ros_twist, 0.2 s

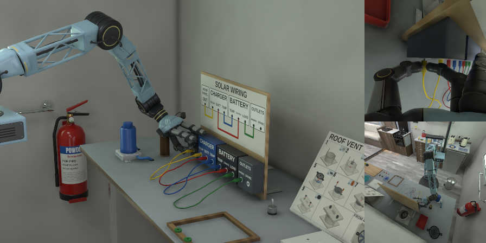R 925 -7 66, 32 -65 -69, -16 -76 63, 6, tips 0 -18 159, 30 119 162, 0 11 160, -30 124 157. Camera -490 -1793 780, 59 77 -25, 79 -61 0

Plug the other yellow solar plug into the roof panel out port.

twist: {linear: {x: -0.004, y: 0.001, z: 0.001}, angular: {x: 0.00, y: 0.00, z: 0.00}}
gripper: {position: 0.000}
thumb: {thumb_x: 0.000, thumb_y: -0.040, thumb_z: 0.023}
index: {index_x: 0.000, index_y: -0.002, index_z: 0.005}
middle: {middle_x: 0.000, middle_y: 0.057, middle_z: 0.032}
ring: {ring_x: 0.000, ring_y: 0.005, ring_z: 0.000}
